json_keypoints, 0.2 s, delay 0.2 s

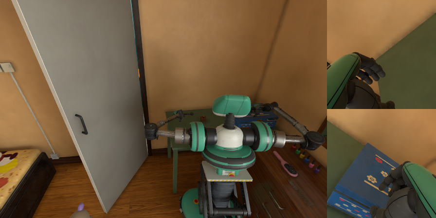R 475 -361 224, 19 8 -98, 98 10 20, 19, tips 15 23 124, 15 71 126, 6 43 75, -10 40 67, -21 39 60. L 536 283 137, 27 2 -96, -96 -8 -27, 48, tips 15 -15 124, 21 -78 126, 4 -78 125, -12 -79 122, -27 -81 109. Base. Camera -751 379 1080, 84 3 -54, 2 -100 -3
{"right": {"points": [452.4, -370.6, 341.6, 456.1, -362.9, 220.3, 494.3, -359.1, 228.1], "thumb": [15.3, 22.8, 124.5], "index": [15.3, 70.8, 125.6], "middle": [6.1, 43.2, 74.5], "ring": [-9.8, 39.9, 66.6], "little": [-20.9, 39.4, 59.7]}, "left": {"points": [503.4, 280.5, 252.2, 503.6, 280.7, 127.4, 569.0, 286.0, 146.2], "thumb": [15.2, -14.9, 124.4], "index": [21.1, -77.8, 125.7], "middle": [4.3, -78.5, 125.3], "ring": [-12.5, -78.7, 121.9], "little": [-27.2, -80.7, 109.4]}, "base": [0.0, 0.0, 0.000]}

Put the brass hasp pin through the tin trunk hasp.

{"right": {"points": [515.2, -304.5, 342.9, 521.6, -293.4, 222.3, 555.0, -294.5, 228.8], "thumb": [15.4, 25.3, 124.0], "index": [15.4, 67.8, 125.2], "middle": [6.1, 44.2, 74.5], "ring": [-9.8, 39.9, 65.6], "little": [-20.9, 38.4, 59.7]}, "left": {"points": [503.5, 280.6, 252.2, 503.7, 280.7, 127.5, 569.0, 286.0, 146.2], "thumb": [15.3, -15.0, 124.4], "middle": [4.3, -78.6, 125.3], "little": [-27.3, -80.8, 109.4]}, "base": [-0.2, 0.0, 0.000]}
